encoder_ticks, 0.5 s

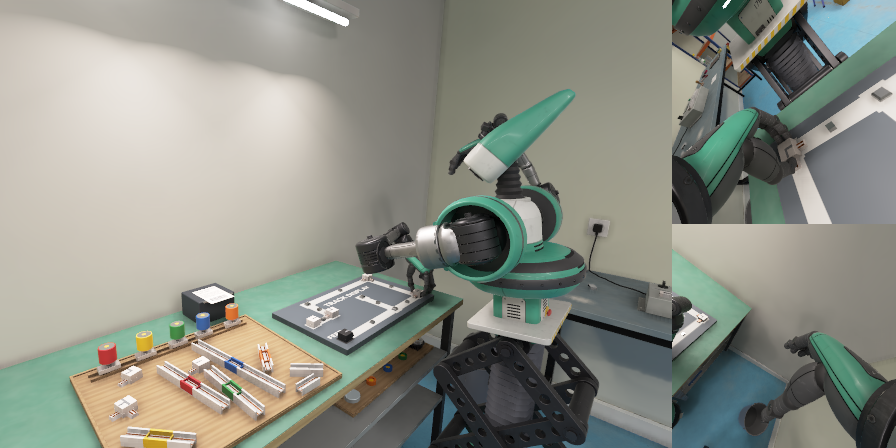R joints 131 88 -63 111 -81 112 -156, 328 -400 1267, 0 0 -100, 100 0 0, 96, tips 15 -12 123, 21 106 124, 4 106 125, -13 107 122, -28 104 102. L joints 77 2 -84 78 106 -98 -103, 332 -98 858, 0 -3 -100, 100 0 0, 28, tips 16 -26 123, 24 -69 125, 7 -69 125, -10 -43 56, -22 -42 51. Torso joints 239. Base. Camera -229 1015 1351, 64 -74 -21, -75 -66 3
3540,3052,1328,3306,1125,3320,274,96,15,-12,123,21,106,124,4,106,125,-13,107,122,-28,104,102,2926,2074,1096,2938,3249,928,880,28,16,-26,123,24,-69,125,7,-69,125,-10,-43,56,-22,-42,51,239,0,0,2048

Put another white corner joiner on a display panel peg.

3540,3051,1327,3304,1124,3319,273,96,15,-12,123,21,106,124,4,106,125,-13,107,122,-28,104,102,2922,2071,1094,2929,3249,927,874,42,15,-16,125,24,-73,125,7,-73,125,-10,-42,64,-21,-39,57,239,0,0,2048
